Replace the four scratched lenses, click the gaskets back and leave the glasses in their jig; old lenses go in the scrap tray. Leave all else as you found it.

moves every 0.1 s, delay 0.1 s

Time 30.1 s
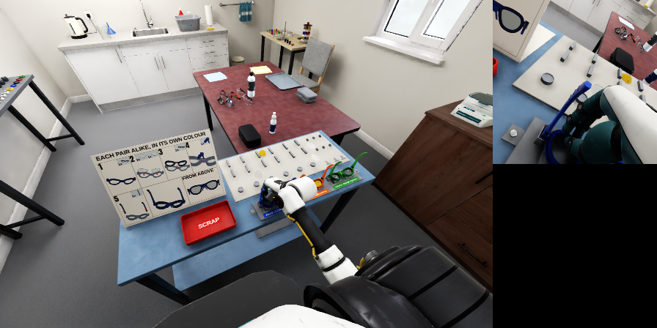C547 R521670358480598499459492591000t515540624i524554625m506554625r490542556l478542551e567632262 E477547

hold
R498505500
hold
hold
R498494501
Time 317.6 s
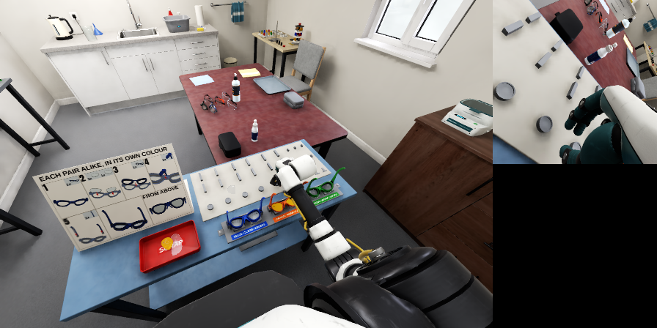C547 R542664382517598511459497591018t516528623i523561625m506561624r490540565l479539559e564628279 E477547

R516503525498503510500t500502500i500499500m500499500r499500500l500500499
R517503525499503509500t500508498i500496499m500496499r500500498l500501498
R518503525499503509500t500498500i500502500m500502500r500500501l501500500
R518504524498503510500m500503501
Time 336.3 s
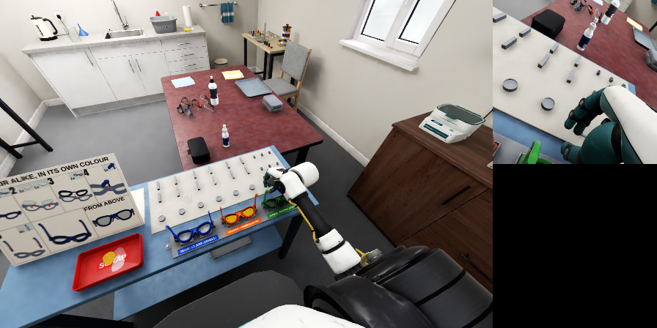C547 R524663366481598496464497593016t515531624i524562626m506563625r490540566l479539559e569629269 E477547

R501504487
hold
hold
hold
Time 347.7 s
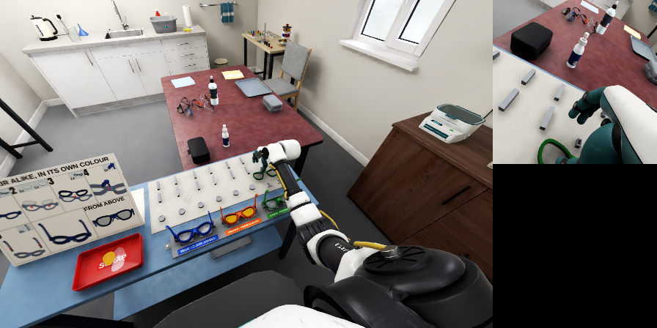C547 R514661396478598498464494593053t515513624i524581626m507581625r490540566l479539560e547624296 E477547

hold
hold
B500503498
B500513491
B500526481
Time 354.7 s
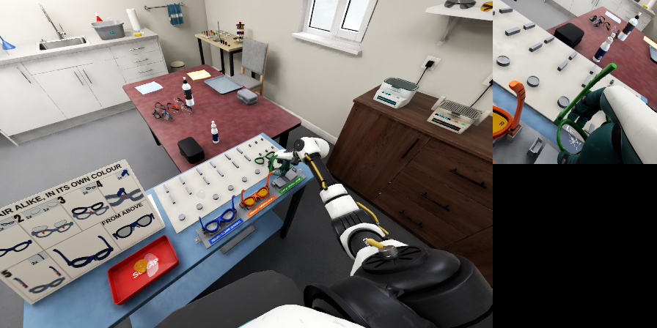C547 R533662390482598490429494570039t515520624i524574625m506574625r490541557l478542552e568616298 E477547

R469496519501499499500
R465497510
R464499497501500499500
R465501488
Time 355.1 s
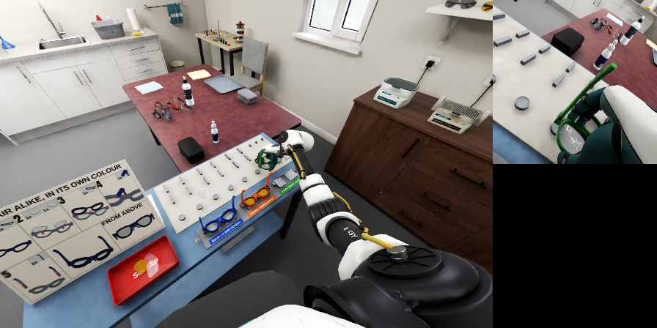C547 R520662396483598490428494570039t515520624i524574625m506574625r490542556l478542551e554615306 E477547

R466503481501500499500
R467504480
R466504479501500499500
R466504479
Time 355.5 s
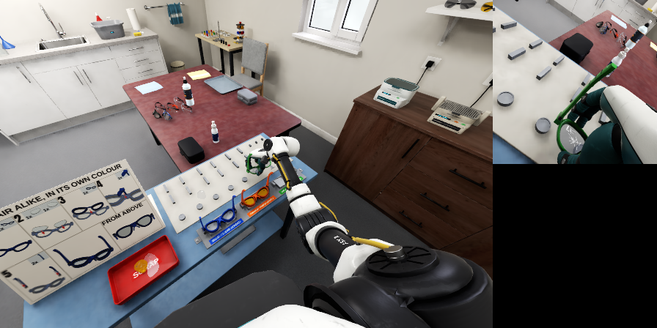C547 R507664390484598491428494570039t515520624i524574625m506574625r490542556l478542551e546620301 E477547

R466504479501499499500
R467504478
R467503478
R468504479
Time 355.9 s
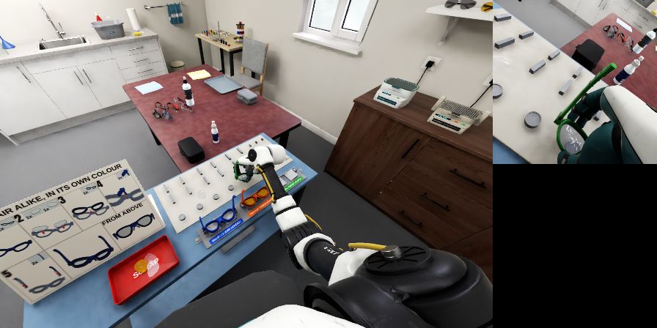C547 R494666382485599492428494569039t515520624i524574625m506574625r490542556l478542551e538625294 E477547

R473503483
R479502487
R488500492
R495499496
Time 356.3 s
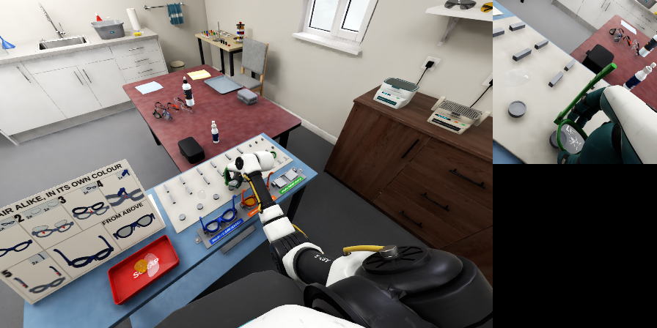C547 R484668376485599492428494569039t515520624i524574625m506574625r490542556l478542551e530628288 E477547

hold
hold
hold
R500502498501501498500
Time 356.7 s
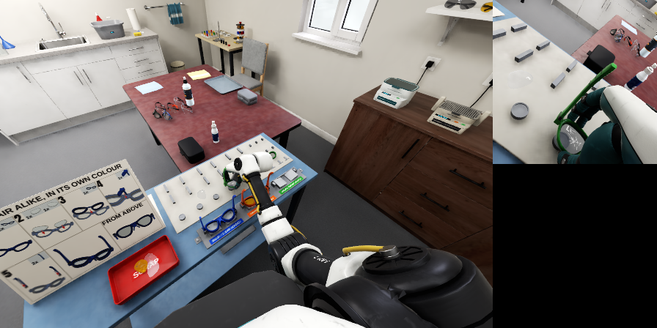C547 R483668375485599492428494569039t515520624i524574625m506574625r490542556l478542551e528628287 E477547

R500506498502502498500
R499509498
R499507498501501499500
R500504499
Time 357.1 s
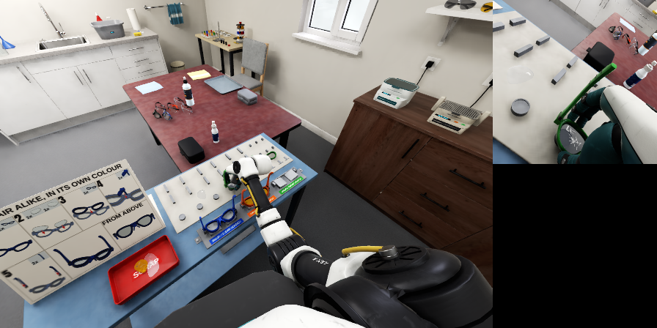C547 R484670375486599494429494570039t515520624i524574625m506574625r490542556l478542551e528628286 E477547

hold
R500499499
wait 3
R499500499500501500500
R499502499
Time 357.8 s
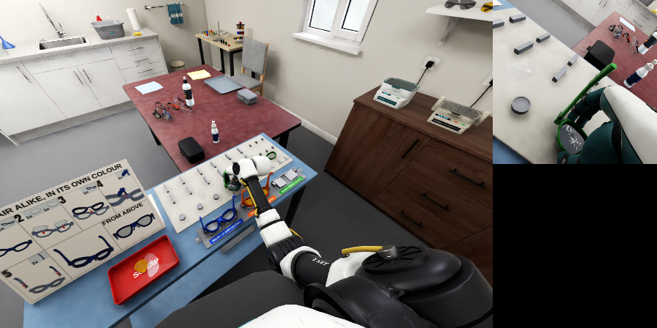C547 R484672375487599494429495570039t515520624i524574625m506574625r490542556l478542551e528629285 E477547

R499502499
R500501499
R500501499
hold
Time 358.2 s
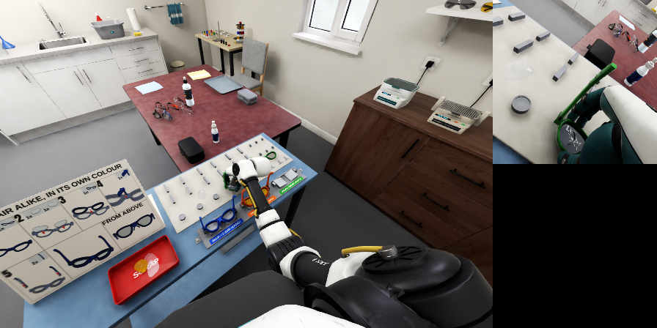C547 R483673375487599494430495571039t515520624i524574625m506574625r490542556l478542551e527629285 E477547

hold
hold
Rt500509499i500495500m500495499
Rt501500500i500499500m500499500
Rt500498500i500502500m500502500
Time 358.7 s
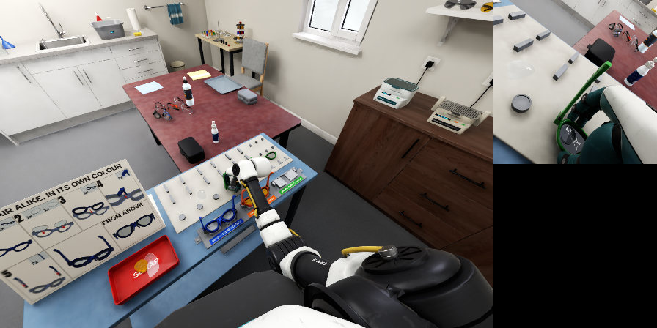C547 R484674375487599494430495571039t515520624i524574625m506574625r490542556l478542551e527629285 E477547

Rt500496500i500504500m500504500
Rt500496500i500506500m500506500r500499502l500499501
Rt500496500i500504500r500497503l501497503
Rt500498500r500499506l501498505
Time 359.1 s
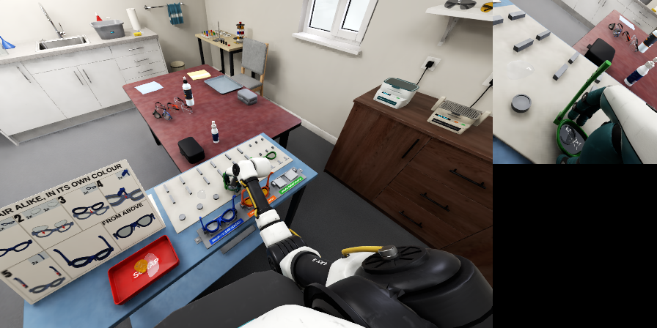C547 R484674375487599494430495571049t515515624i524579626m507579626r490541557l478541551e527629285 E477547

hold
Rr500499503l500500502
Rr500500502l500500502
Rr500500502
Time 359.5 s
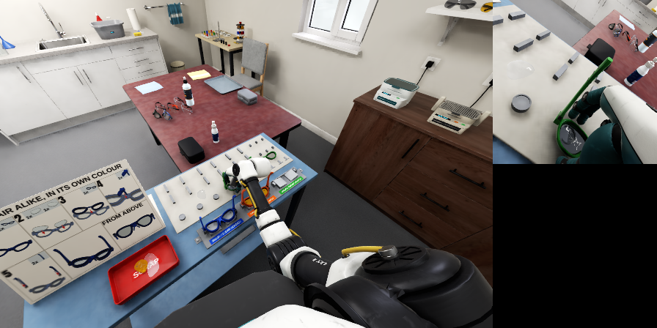C547 R484674375487599494430495571052t515513624i524580626m507580626r490540563l478539556e527629285 E477547

Rr500500502
Rr500500502l500500502
R499498499r500500502
R499492499
R499485499l501500501
R499481499
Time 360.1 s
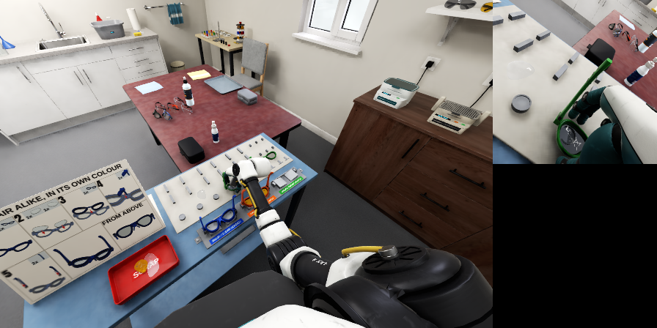C547 R484673375487599494430495571052t515513624i524580626m507580626r490540566l478539559e527629285 E477547

R500483498
R500489499
R500495499
hold
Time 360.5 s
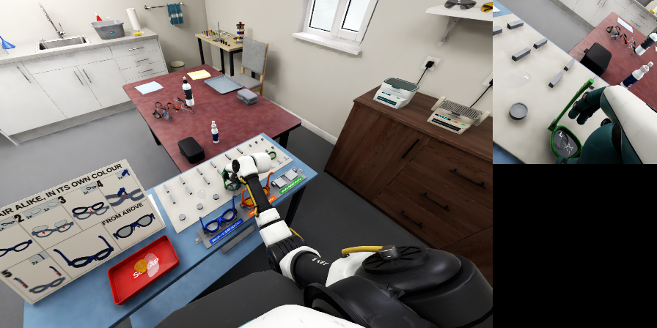C547 R484667375487599494430495571052t515513624i524580626m507580626r490540566l479539559e527628285 E477547

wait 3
Rt500498501i499504501m499495498
Rt500490501i497512501m498479488
Rt500481500i494520500m499466468
Rt500478498i494520497m500471460
